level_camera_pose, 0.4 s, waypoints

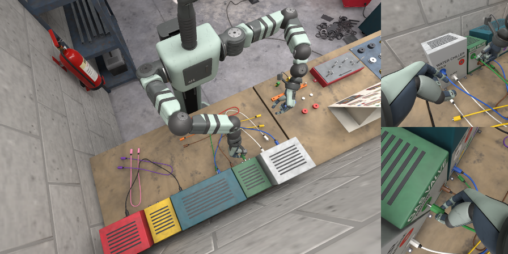R 199 949 188, 75 64 -16, -66 69 -30, 2, tips 12 31 104, 13 52 105, 6 38 52, -8 37 46. L 361 839 392, -55 81 -20, -33 0 94, 12, tips 12 -22 104, 13 -57 106, 5 -36 62, -8 -34 55. Base. Camera 1092, -7 93 35, 100 8 0
R550737297575564484434569470002t500500500i500500500m500500500r500500500 L590710348445581480467500594012t500500500i500500500m500500500r500500500 B500500500

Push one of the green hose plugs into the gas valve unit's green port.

R550737297575564483435569470004t500499500i499501499 Lm500500501r499500500
